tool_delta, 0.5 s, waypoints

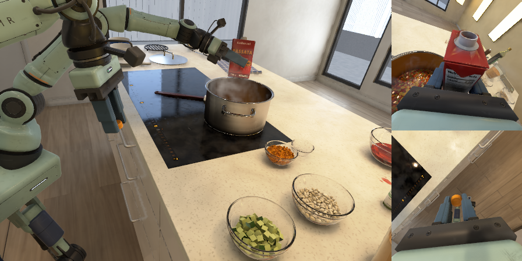R -143 260 445, 20 98 3, -14 6 -99, 26. L 179 237 864, 90 35 -26, -12 -38 -92, 51. Camera 479, 4 51 86, 100 -8 0

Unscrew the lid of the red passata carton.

R500500500500500500474 L501501499500500500494
